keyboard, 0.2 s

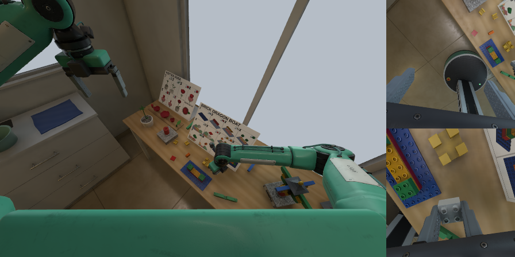R 137 725 287, 0 100 0, 83 -1 55, 31. L -286 249 358, 0 100 0, 100 0 0, 110. Base. Camera 827, 0 77 64, 100 0 0

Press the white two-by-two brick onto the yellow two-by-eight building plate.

R> a47 r1 w6 q5 x10
